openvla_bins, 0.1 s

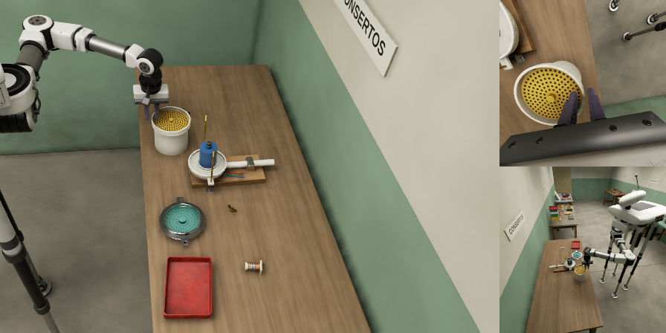R -337 -174 1551, -13 67 73, -97 7 -24, 20. Base. Camera 1200, 13 -67 -73

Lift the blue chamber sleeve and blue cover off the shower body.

135 129 118 130 120 119 138 128 128 128
